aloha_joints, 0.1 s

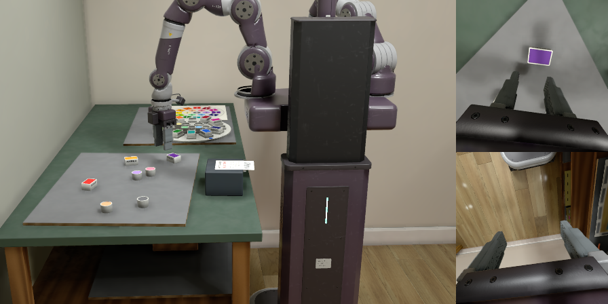R joints -23 39 17 103 0 21 23, 412 -35 77, 0 0 -100, 0 100 0, 94. L joints 82 11 54 99 2 16 43, 103 488 75, 1 0 -100, -79 -61 -1, 44. Torso joints 734. Base. Camera -1643 347 637, 95 -4 -32, -4 -100 0
[1.439, 0.198, 0.936, 1.720, 0.043, 0.282, 0.744, 0.47, -0.409, 0.689, 0.288, 1.790, 0.002, 0.375, 0.406, 1.00, 0.734, 0.000, 0.000, 0.000]

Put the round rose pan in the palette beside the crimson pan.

[1.598, 0.231, 0.913, 1.684, 0.003, 0.302, 0.641, 0.47, -0.409, 0.689, 0.289, 1.791, 0.000, 0.374, 0.409, 1.00, 0.734, 0.000, 0.000, 0.000]
